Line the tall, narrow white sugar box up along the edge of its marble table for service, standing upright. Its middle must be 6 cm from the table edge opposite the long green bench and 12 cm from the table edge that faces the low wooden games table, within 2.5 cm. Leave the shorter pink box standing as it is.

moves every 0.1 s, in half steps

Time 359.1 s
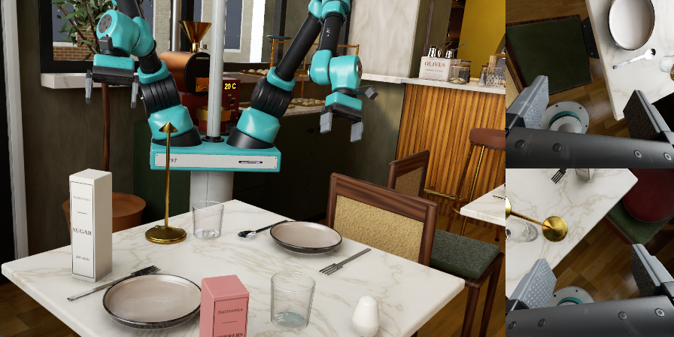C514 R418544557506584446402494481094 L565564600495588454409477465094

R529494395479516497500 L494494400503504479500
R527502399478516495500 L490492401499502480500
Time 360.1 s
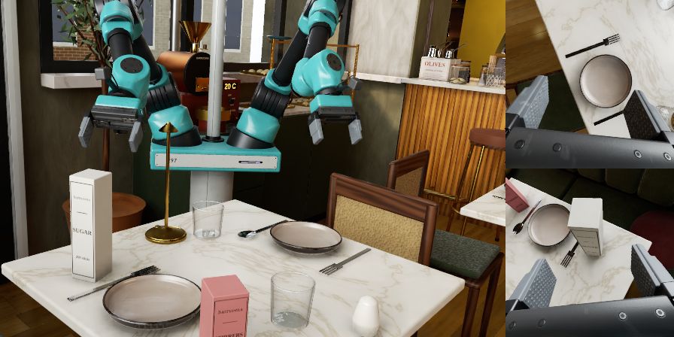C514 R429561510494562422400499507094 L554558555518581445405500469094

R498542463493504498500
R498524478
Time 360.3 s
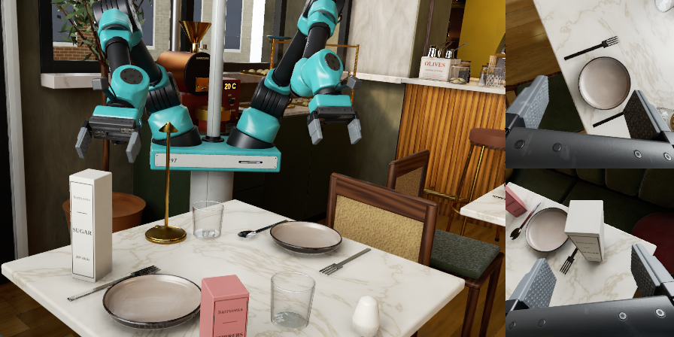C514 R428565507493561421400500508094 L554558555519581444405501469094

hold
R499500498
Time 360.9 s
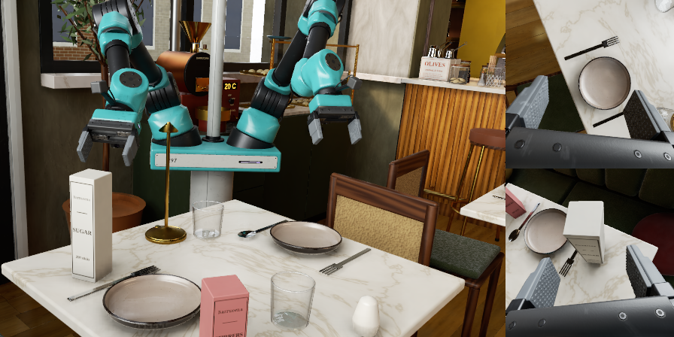C514 R428566505493560420400500508083 L554558555518581444405500469094

R500520466496502501500
R500528453496504501500
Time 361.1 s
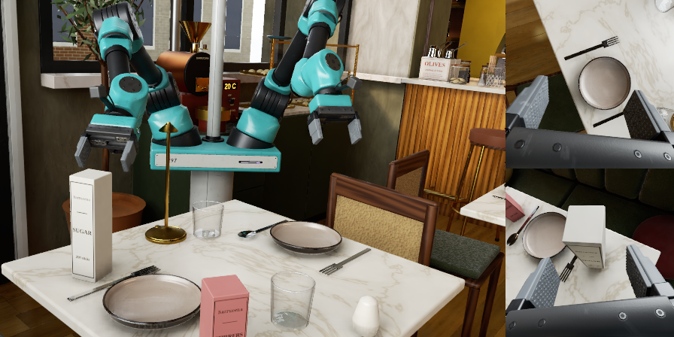C514 R428568500492559420400500510083 L554558555519581444405500469094

R498534444493506501500
R498534442493506501500
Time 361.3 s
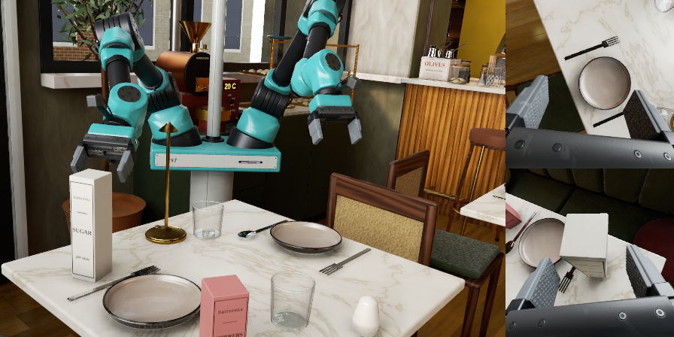C514 R428572494490557418401500512083 L554558555519581444405500469094

R496530449494504500500
R498524460496502501500
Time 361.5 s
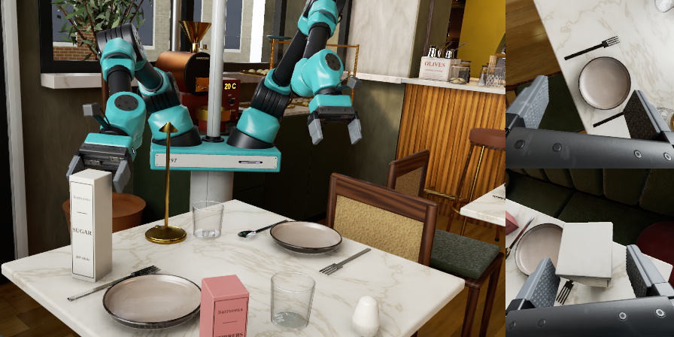C514 R427575489489555417401500513083 L554558555519581444405500469094

R496518470
R498516478497500500500
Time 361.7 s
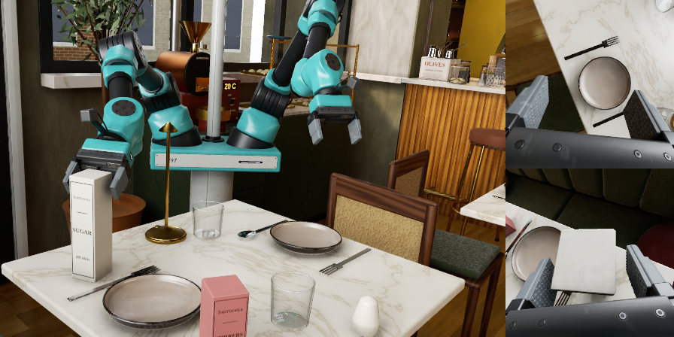C514 R427577486489555417401500513083 L554558555518581444405500469094

R498510486
hold
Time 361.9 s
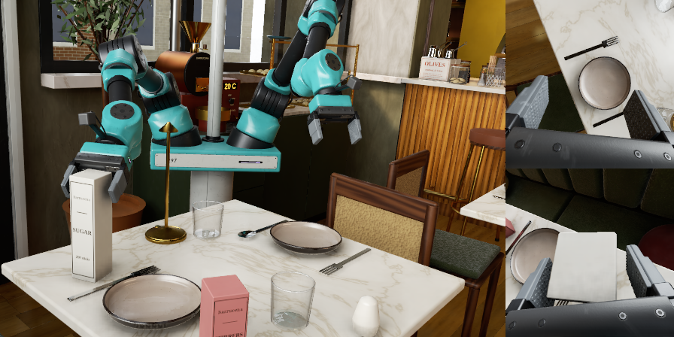C514 R427578485489554417401500513083 L554558555518581444405500469094

hold
hold
R500500500500500500469
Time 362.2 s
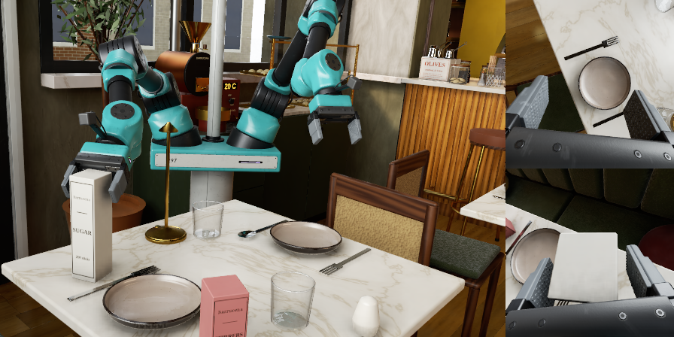C514 R427578485489554417401500513083 L554558555518581444405500469094

hold
hold
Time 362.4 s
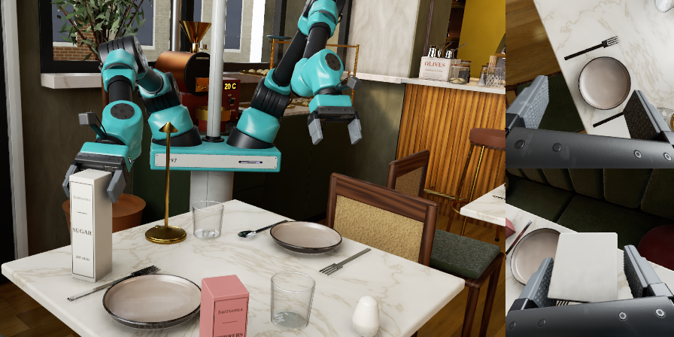C514 R427578485489554417401500513073 L554558555518581444405500469094

hold
hold
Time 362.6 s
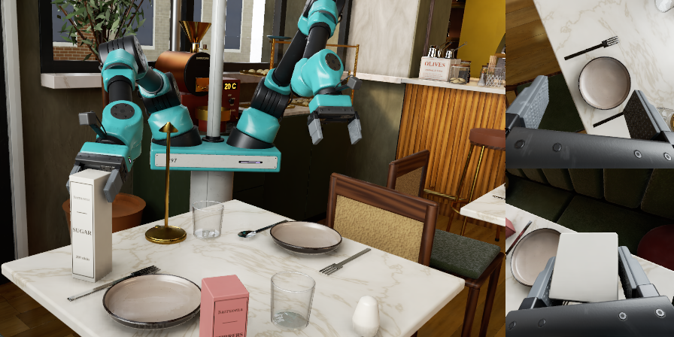C514 R427578485489554417401500513062 L554558555518581444405500469094

hold
hold
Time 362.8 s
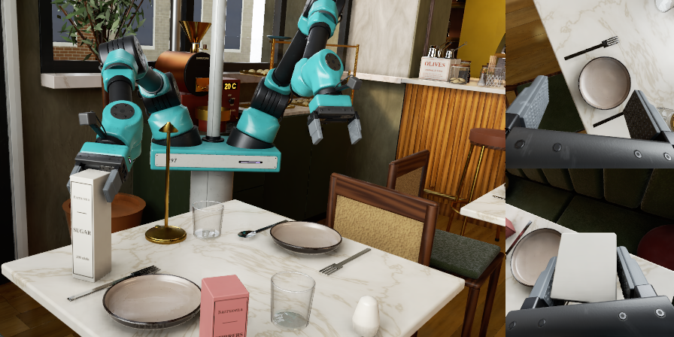C514 R427578485489554417401500513060 L554558555518581444405500469094

hold
R497498500500500500496
R493486498
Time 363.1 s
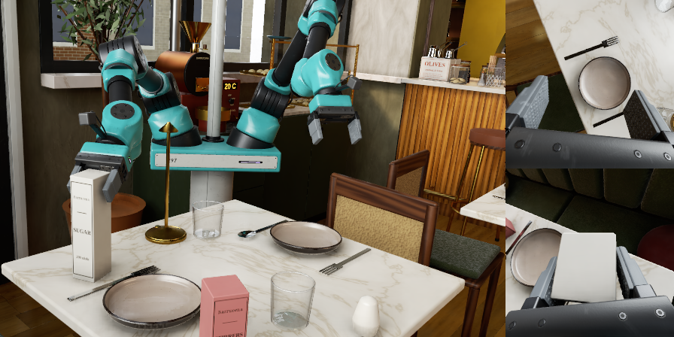C514 R427578485489554417401500513059 L554558555518581444405500469094

R486468496500500500496
R479444497
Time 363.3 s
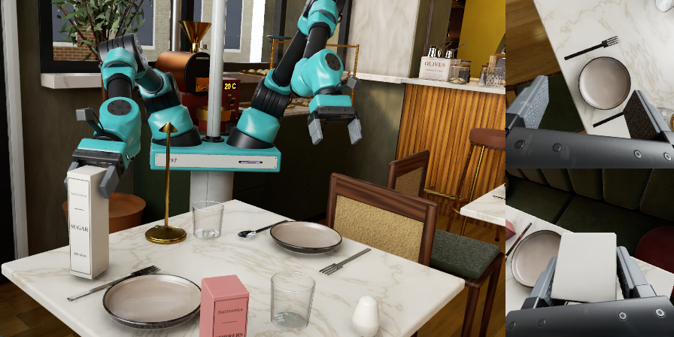C514 R426575484489554417401500513060 L554558555518581444405500469094

R476424497
R483406499
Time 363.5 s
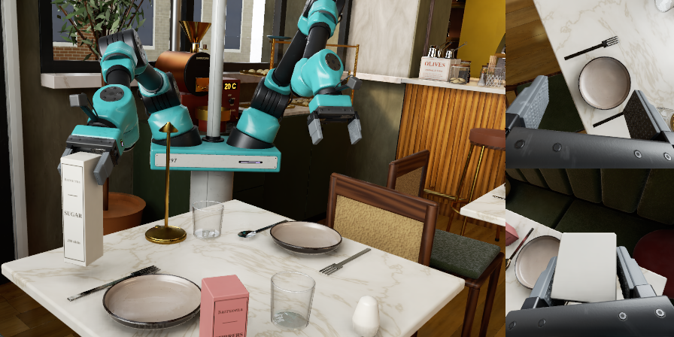C514 R423567484489554417401500513060 L554558555518581444405500469094

R498400501
R525404508
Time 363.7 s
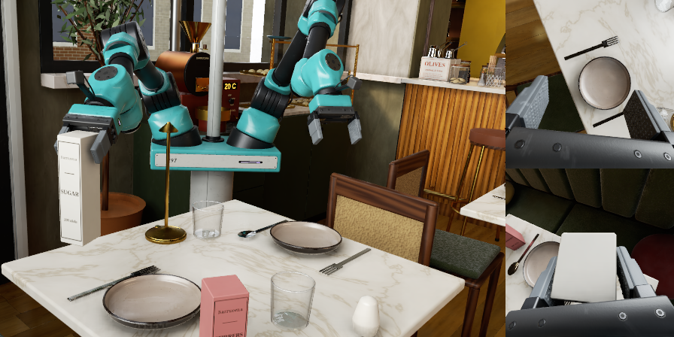C514 R422556484489554417401500513060 L554558555518581444405500469094

R554418515
R578442521500498500500
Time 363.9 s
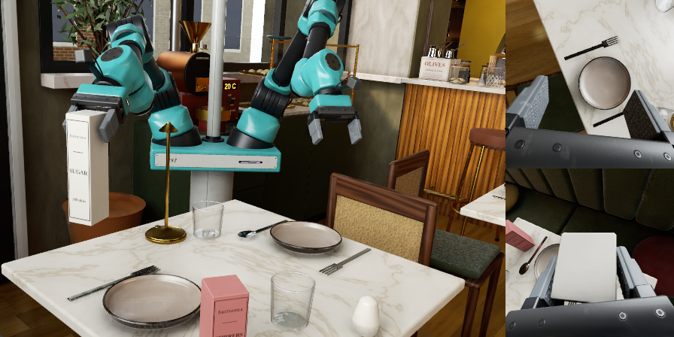C514 R428547486489554417401500513060 L554558555518581444405500469094

R592460525500496500500
R601478527500490500500
